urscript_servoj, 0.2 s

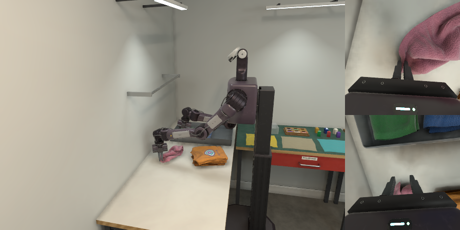R joints 9 5 -17 101 32 -97 -106, 515 -177 912, 21 0 -98, -98 -2 -21, 39. L joints 39 -7 -9 41 -13 -82 -41, 613 100 816, -3 -2 -100, -90 -43 4, 6. Torso joints 819. Base. Camera 15 1698 1713, 28 -91 -31, -96 -28 -4
servoj([0.1517, 0.0807, -0.2946, 1.7582, 0.5517, -1.6912, -1.8447]) # right
rq_move(164) # right
servoj([0.6885, -0.1169, -0.1512, 0.7169, -0.2231, -1.4338, -0.7173]) # left
rq_move(241) # left
set_torso([0.819])
set_base([0.000, 0.000, 0.0000])

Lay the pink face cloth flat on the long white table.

servoj([0.1497, 0.0823, -0.2955, 1.7623, 0.5524, -1.6919, -1.8442]) # right
servoj([0.6018, -0.1019, -0.1952, 0.9032, -0.2456, -1.4905, -0.7018]) # left
rq_move(255) # left
set_base([0.000, 0.000, 0.0003])
